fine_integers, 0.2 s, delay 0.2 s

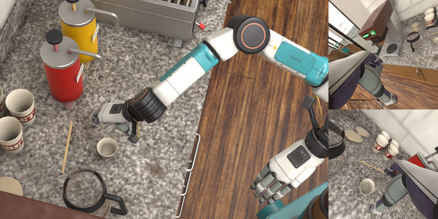R 645 -474 127, -1 0 -100, 63 -78 -1, 93, tips 15 -10 122, 21 103 119, 4 105 123, -13 105 119, -28 102 98. L 449 -51 431, 0 0 -100, -100 0 0, 93, tips 15 10 122, 21 -103 119, 4 -105 123, -13 -106 119, -28 -102 98. Camera 966 190 1556, -30 -40 -87, -86 51 6
64519,-47446,12699,-29542,-10489,85,9310,1485,-980,12202,2128,10343,11905,394,10509,12290,-1255,10540,11945,-2838,10151,9842,44866,-5123,43140,-22227,22198,-1,9310,1500,972,12202,2125,-10340,11906,399,-10492,12290,-1254,-10560,11937,-2836,-10151,9842

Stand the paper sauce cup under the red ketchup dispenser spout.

65819,-47394,10396,-29867,-9654,35,9310,1481,-970,12205,2128,10337,11907,393,10506,12291,-1256,10535,11947,-2838,10148,9844,44836,-5069,43154,-22231,22203,-2,9310,1500,972,12202,2125,-10340,11906,399,-10493,12290,-1254,-10560,11937,-2836,-10151,9842
